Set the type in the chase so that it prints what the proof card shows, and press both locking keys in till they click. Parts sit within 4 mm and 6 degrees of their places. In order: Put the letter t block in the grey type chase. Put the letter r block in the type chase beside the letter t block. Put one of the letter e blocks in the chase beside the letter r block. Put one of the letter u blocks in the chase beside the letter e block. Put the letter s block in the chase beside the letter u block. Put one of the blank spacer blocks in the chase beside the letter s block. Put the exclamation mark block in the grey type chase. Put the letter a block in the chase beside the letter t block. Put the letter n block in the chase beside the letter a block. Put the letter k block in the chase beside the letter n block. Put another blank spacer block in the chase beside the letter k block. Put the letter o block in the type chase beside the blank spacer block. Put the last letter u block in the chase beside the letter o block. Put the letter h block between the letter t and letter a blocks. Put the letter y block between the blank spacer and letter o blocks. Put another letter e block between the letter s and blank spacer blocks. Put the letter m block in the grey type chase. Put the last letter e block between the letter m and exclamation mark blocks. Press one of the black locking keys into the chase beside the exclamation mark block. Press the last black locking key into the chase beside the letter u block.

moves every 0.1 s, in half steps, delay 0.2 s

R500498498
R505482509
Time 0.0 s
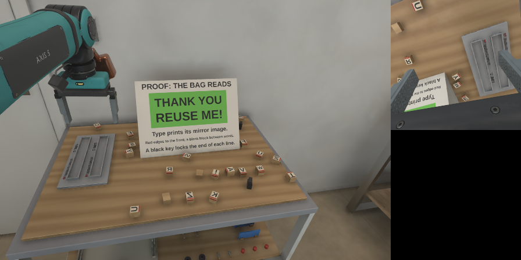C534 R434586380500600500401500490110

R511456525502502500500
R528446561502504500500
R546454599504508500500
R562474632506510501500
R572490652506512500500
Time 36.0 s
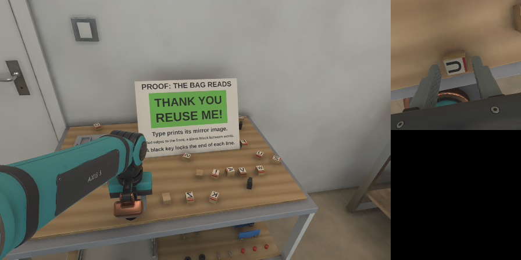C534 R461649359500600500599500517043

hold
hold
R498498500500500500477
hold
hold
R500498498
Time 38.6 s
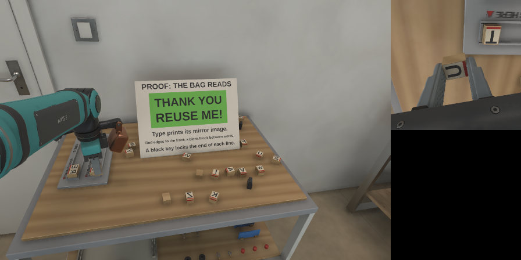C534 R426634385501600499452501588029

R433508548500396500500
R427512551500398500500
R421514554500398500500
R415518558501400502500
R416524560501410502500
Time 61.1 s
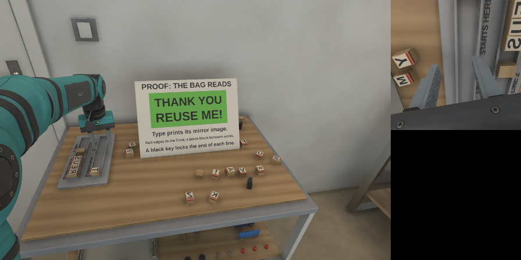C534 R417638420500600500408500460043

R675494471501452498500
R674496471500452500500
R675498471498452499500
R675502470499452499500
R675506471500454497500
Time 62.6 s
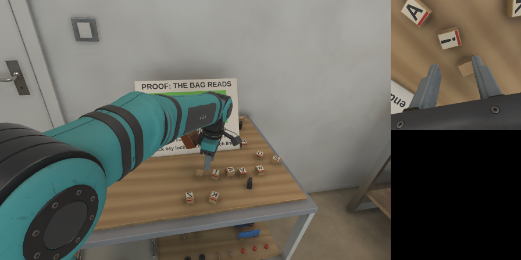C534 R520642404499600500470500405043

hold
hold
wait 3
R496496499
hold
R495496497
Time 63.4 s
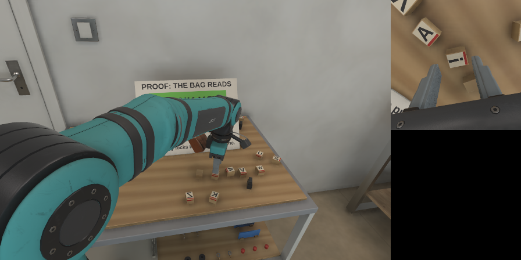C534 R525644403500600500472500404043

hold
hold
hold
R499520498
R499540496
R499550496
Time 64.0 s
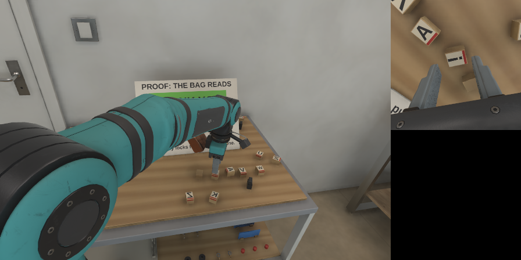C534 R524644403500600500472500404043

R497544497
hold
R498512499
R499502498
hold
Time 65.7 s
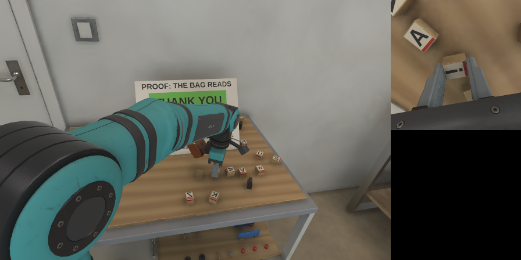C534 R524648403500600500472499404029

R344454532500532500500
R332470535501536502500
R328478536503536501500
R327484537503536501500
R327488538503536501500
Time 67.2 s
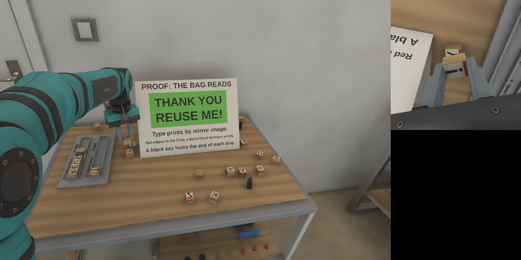C534 R436633425501600501418501443029

R334522563499540502500
R341528562499540502500
R362534554501534503500
R388536544501528503500
R428528527501518502500
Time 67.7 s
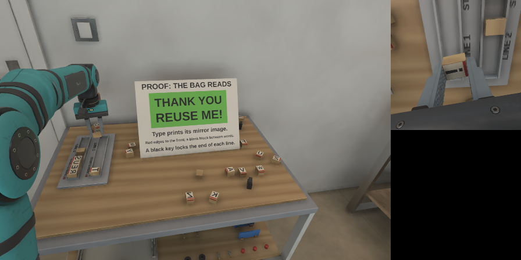C534 R404636437501600500405500468029

hold
hold
hold
hold
hold
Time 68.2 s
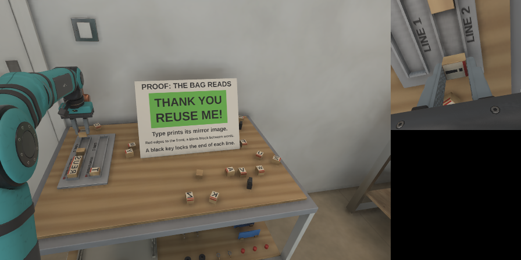C534 R389641443500600500402500480029

hold
R504498499
hold
R504498499
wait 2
R502508498
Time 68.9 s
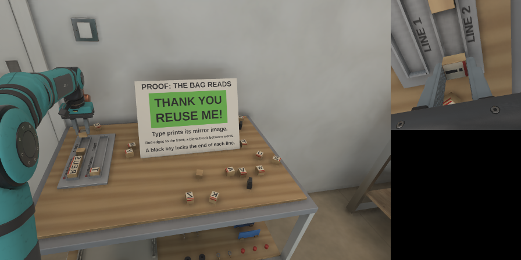C534 R390642443499600500402499480029

R502520498
R502530498
R500532498
R501528496
R501522496
R501516494
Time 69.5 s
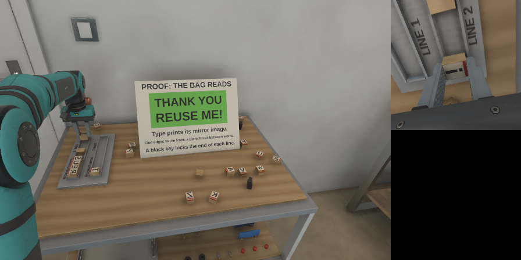C534 R390646443499600500402499480029

R501510494
hold
hold
hold
R502498498
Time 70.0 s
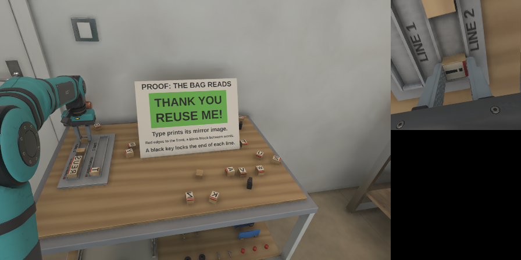C534 R390649443499600500402499480029

hold
hold
R502498498500500500510
R502498498500500500508
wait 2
R503476496
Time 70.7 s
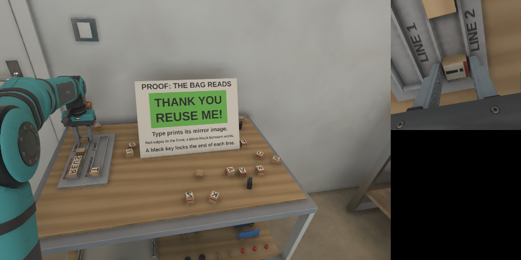C534 R390650443499600500402499480037

R507440495
R537418481502498498500
R584420458504496499500
R629440437507492497500
R657458423506490499500
R670470419507490497500
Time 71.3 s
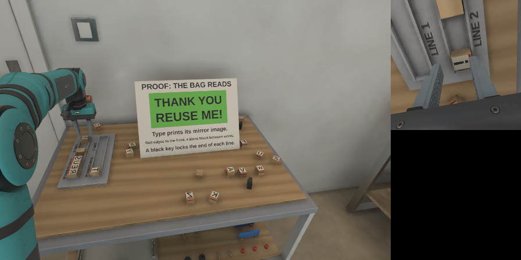C534 R392642442500600500402500480037

R673476420505490497500
R676480425505492497500
R678484431505492497500
R681490440502494499500
R681494448
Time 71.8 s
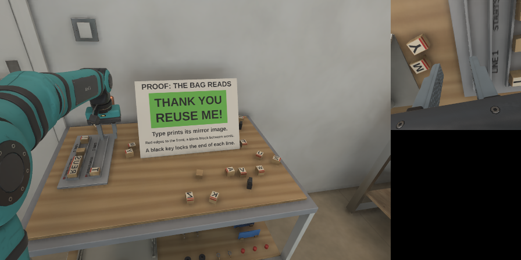C534 R422634428500600505404502474037

R682500456499496498500
R683502464
R683506469496498499500
R685508472
R686510475
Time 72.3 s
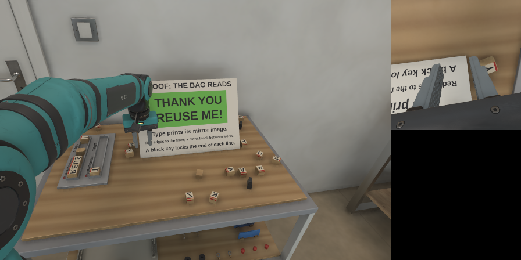C534 R460633416500600506405502470037

R688512476496500499500
R688514476496500499500
R688518476494500498500
R688522478494500498500
R685526479494502498500
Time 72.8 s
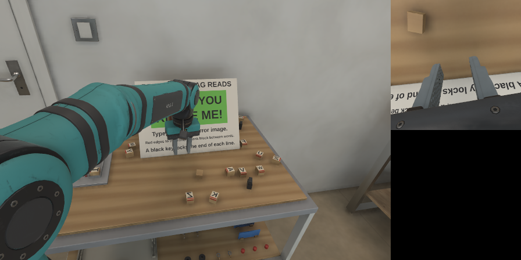C534 R496635412500600504405501470037

R670530481
R645534485496502499500
R606530489
R563520494
hold
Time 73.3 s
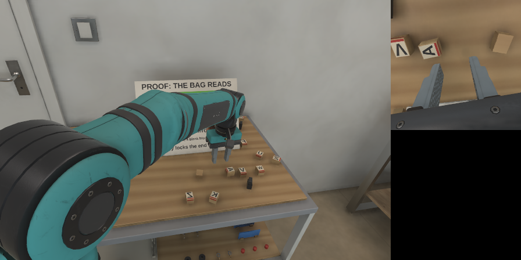C534 R530641408499600501405500470037

hold
hold
R501498498
hold
hold
hold
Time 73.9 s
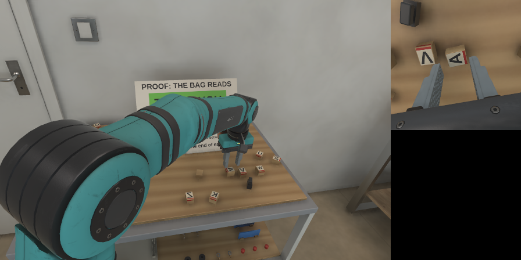C534 R539644407500600500404500470037

R496496499
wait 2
R497514497
R497532497500498500500
R497544497
R496542499
R498528499
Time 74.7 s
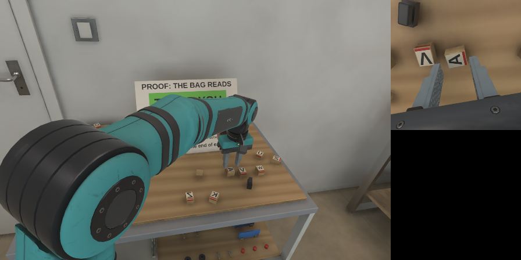C534 R538645407500600500405500470037

R498516499
hold
hold
hold
R499498497
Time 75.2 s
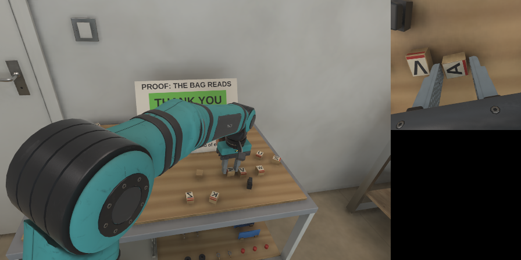C534 R538652407500600500405500470037

hold
hold
R499496497500500500483
hold
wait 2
R498478499
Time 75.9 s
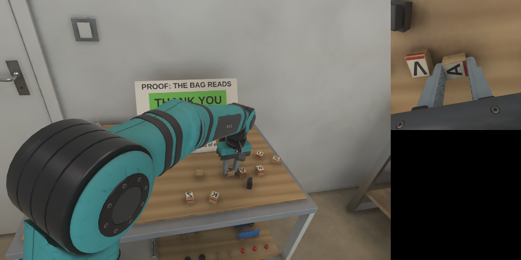C534 R538652407500600500405500470029

R498444499
R477416499
R437406499500502500500
R391418501500504500500
R355442502
R338462502500504500500
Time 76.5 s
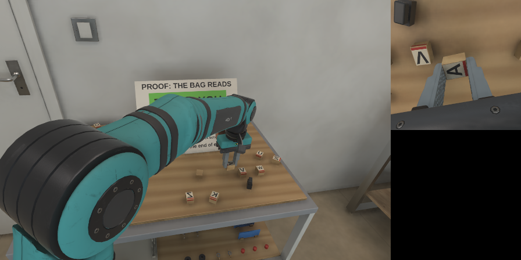C534 R536642407500600500405500470029

R330476501500504500500
R326482502500506500500
R325488501
R325490502501506502500
R325494502
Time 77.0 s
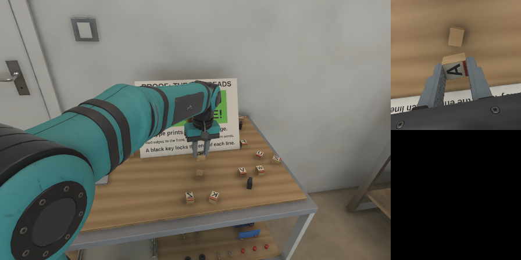C534 R509635408501600500404501472029

R325496502501506502500
R326500502
R326502503500506502500
R326506502
R326510503500504502500
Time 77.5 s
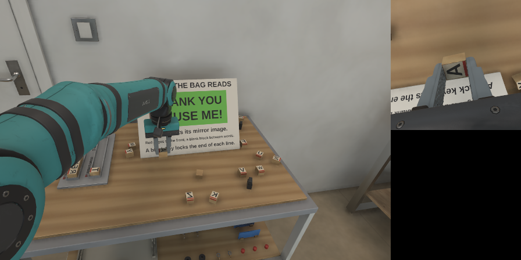C534 R472634409501600500403501476029

R327514503500504502500
R329518504
R331520503502504502500
R346526503
R369530500
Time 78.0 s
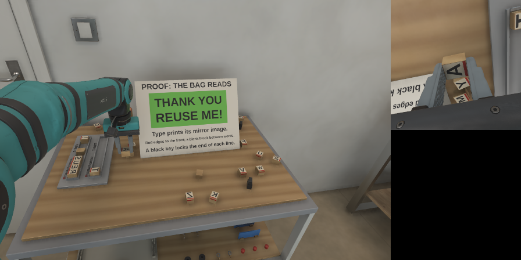C534 R439636410501600499402500479029

R406528501500502502500
R445518501
hold
hold
R498498498
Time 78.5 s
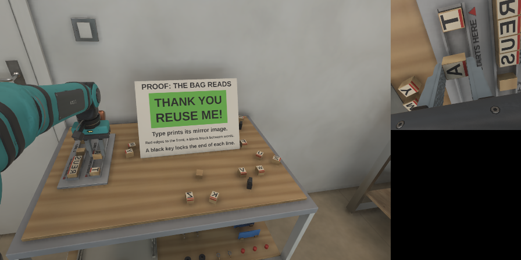C534 R415641410500600500402500480029

hold
hold
R500510498
R501522496
R501532496
R501534496
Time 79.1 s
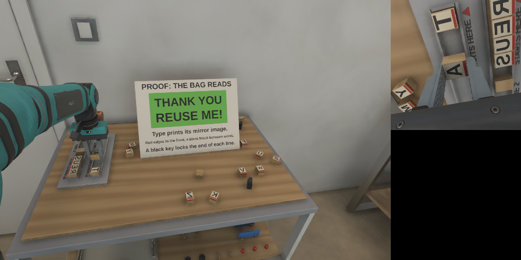C534 R414642410500600500402500480029

R501528496
R501524496
R501516494
R499512494
hold
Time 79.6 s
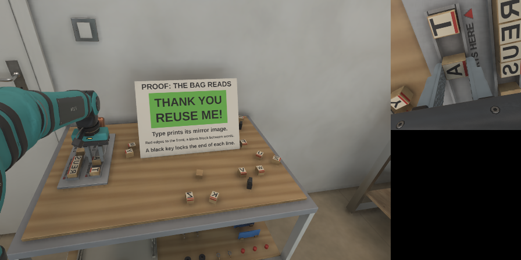C534 R414648410500600500402500480029

hold
hold
R500498498500500500500
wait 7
R500498498500500500514
hold
hold
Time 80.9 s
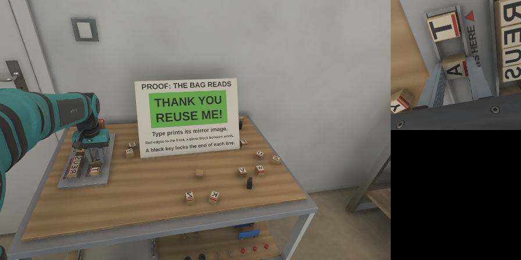C534 R415649409500600500402500480029

hold
R500488498
R504458499500502500500
R515430499500510500500
R551428502500536500500
R590446507500562500500
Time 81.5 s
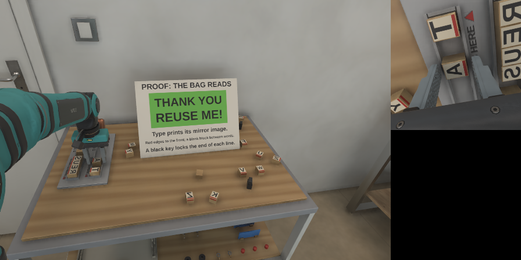C534 R415648409500600500402500480043

R622470510500582500500
R636484512500590500500
R639490510500592500500
R638494511500594500500
R640496511499594498500
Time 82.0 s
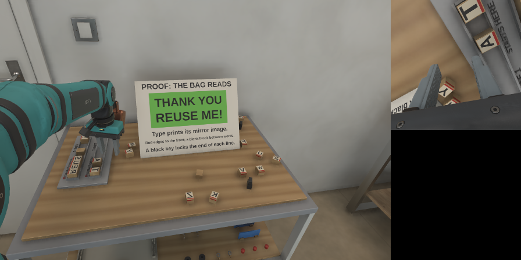C534 R430639411500600500402500518043

R639496511501596497500
R639494512501596497500
R638494511500596497500
R638494511499596499500
R637494512498596499500
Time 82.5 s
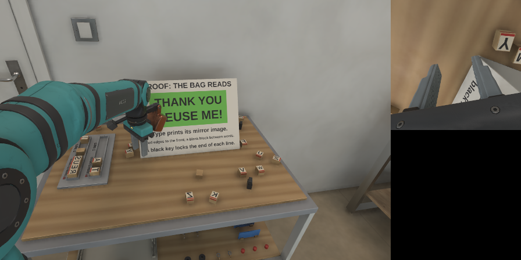C534 R454638413499600500427499568043

R635494512501596498500
R635496511501596498500
R633496512500596498500
R634496510500596498500
R632498511500596498500
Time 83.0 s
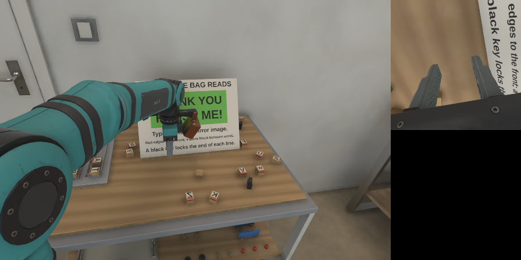C534 R481637416499600500483500599043

R631498510500596498500
R631498512499596498500
R632500512499596498500
R634502513500594500500
R637504511500594500500
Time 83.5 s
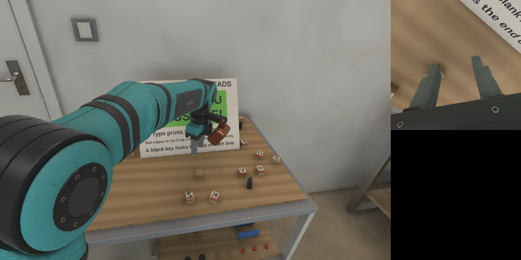C534 R509637419500600500552500586043

R637504510500594500500
R640504510498592499500
R643504512499590497500
R648506513501588498500
R654508513501586498500
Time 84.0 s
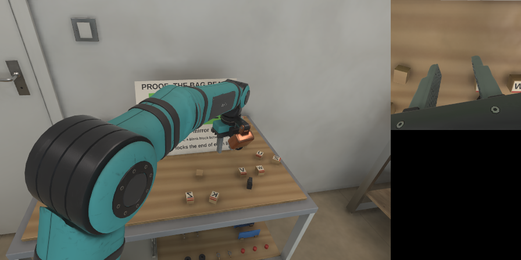C534 R536638421499600500593501538043

R660508514500582500500
R664510513500576500500
R660514513500568498500
R641518512502556498500
R613520509501544498500
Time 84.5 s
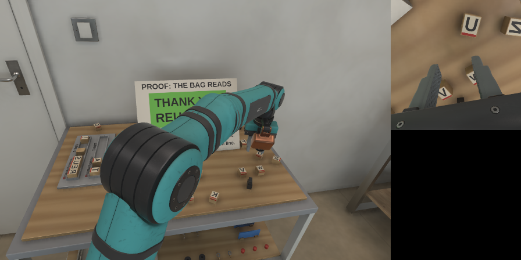C534 R563640424500600500599500487043

R570514504
R536508502
hold
R502498499500502500500
hold
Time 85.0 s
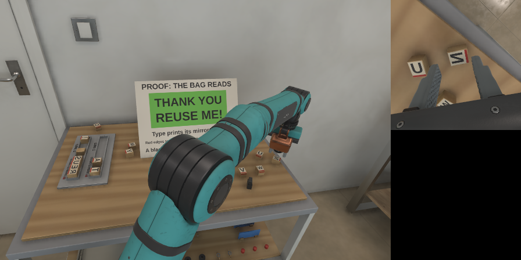C534 R586643426500600500589500455043

hold
R498518496
R500538496
R500548496
R500542496
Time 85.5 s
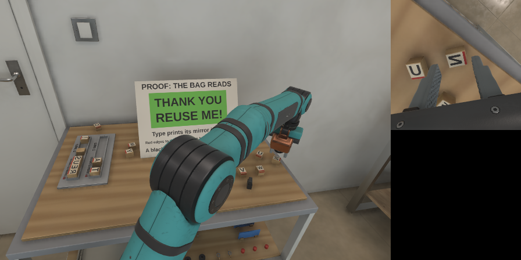C534 R587644426500600500589500454043

R499524498
hold
hold
hold
hold
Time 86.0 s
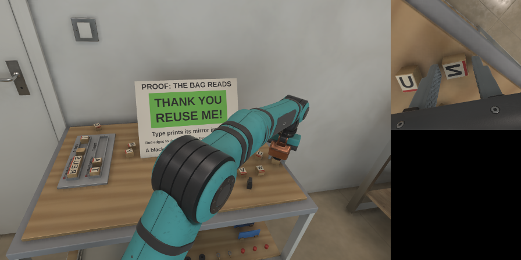C534 R588652426500600500589500454043

R498496496500500500477
hold
hold
hold
R499476498
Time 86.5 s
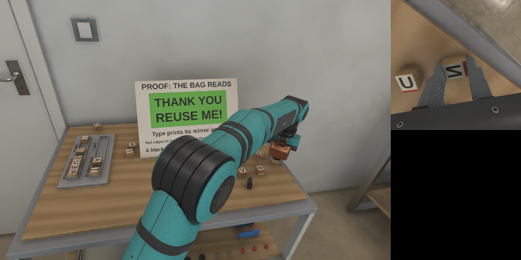C534 R587652426500600500589500454029

R499440498
R478414498502488499500
R441406495500464500500
R402422492500440500500
R374444489500422500500
R362462487500414500500
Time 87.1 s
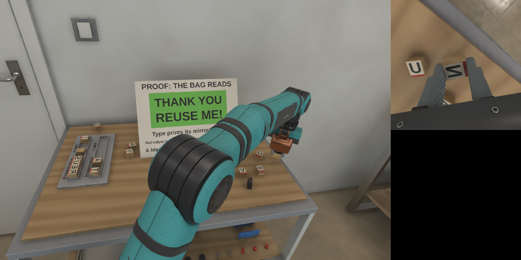C534 R585642426500600500591500459029

R357474486500410500500
R354480488500410500500
R354484487498408500500
R352486488498408500500
R352488488499408502500
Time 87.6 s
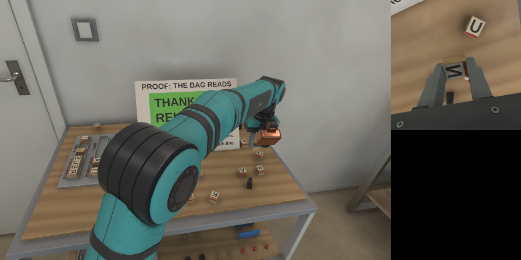C534 R560634424500600500599500513029

R352490488499408502500
R352492486499408502500
R351494487500408500500
R351494489500408500500
R353494489500408500500
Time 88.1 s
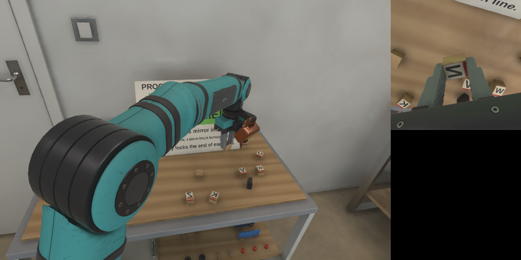C534 R534633422500600499577500564029

R353494489500408500500
R353494488500410500500
R351496488501410502500
R351496488500408502500
R351498488500408502500
